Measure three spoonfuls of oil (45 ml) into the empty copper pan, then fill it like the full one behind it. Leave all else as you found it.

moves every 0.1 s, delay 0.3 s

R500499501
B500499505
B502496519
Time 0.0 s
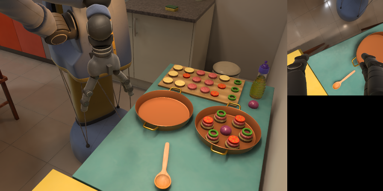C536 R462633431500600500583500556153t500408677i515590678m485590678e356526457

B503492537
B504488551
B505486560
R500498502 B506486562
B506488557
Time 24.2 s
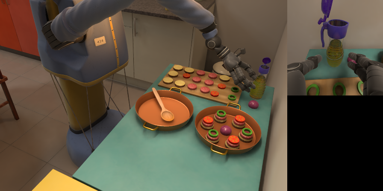C536 R625661499569557456446499416080t500448677i515550678m485550678e496542488

R507503497
R504501499
R501499501500500500500
hold
hold
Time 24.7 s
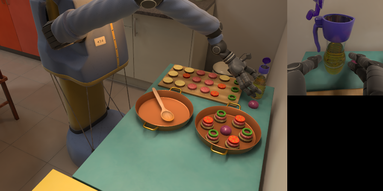C536 R631665495569557456447500415080t500448677i515550678m485550678e499550482

R500499501t500504500i500496500m500496500
Rt500505500i500495500m500495500
Rt500505500i500495500m500495500
Rt500505500i500495500m500495500
Rt500505500i500495500m500495500
Rt500505500i500495500m500495500
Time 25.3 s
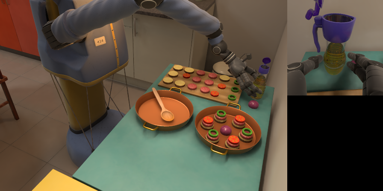C536 R631665495569557456447500415072t500452677i515546678m485547678e499551482

Rt500505500i500495500m500495500
Rt500505500i500495500m500495500
Rt500500499i500495500m500495500
Rt500499500i500495500m500495500
Ri500495500m500501500
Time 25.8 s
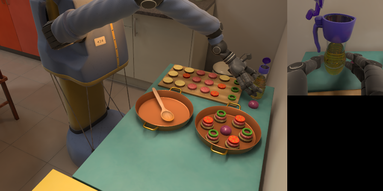C536 R631665496569557456447500415059t500459677i515539678m485540678e499551482

Ri500495500m500501500
Rt500504499i500498499m500497499
Rt500513497i500492498m500490498
Rt500522494i500486496m500484496
Rt500523494i500483496m500483496
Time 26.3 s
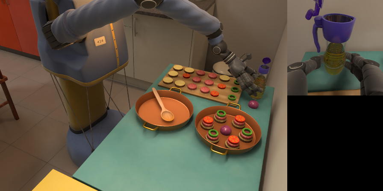C536 R631665495569557456447500415056t500458677i515534678m485538678e499551482

Rt500523494i500482495m500482496
hold
hold
hold
hold
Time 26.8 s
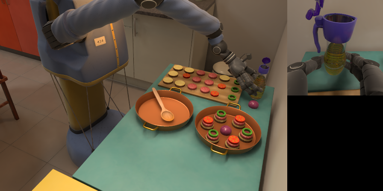C536 R631665496569557456447500415051t500461676i515533678m485535677e499551482

hold
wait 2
R499492501501500500500
R497485500502499500500
R488475499505497500500
R476470497507496501500
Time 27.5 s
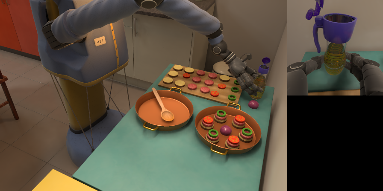C536 R631665495569557456447500415051t500461676i515533678m485535677e499551482

R464476495509495501500
R456486495511494500500
R453493493512493500500e448496447
R452495493511493501500
R452495494511493501500
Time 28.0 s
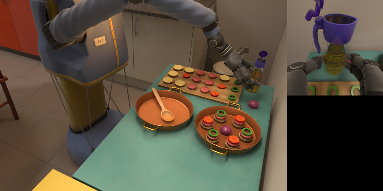C536 R622655494571562466451508413051t500461676i515533678m485535678e485543470

R452495495512493501500
R452495494511493501500e441512455
R452496494511493501500e441514459
R452496494511493501500e439518461
R452495493511493501500e437522463
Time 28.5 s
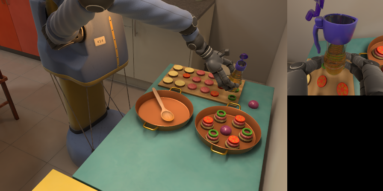C536 R596653491573567488462527412051t500461676i515533678m485535678e456543443

R452496494512494501500e436524466
R452496494512494501500e436526470
R452496494511493501500e435527474
R452495494511493501500e435529478
R452496494511493501500e435530482
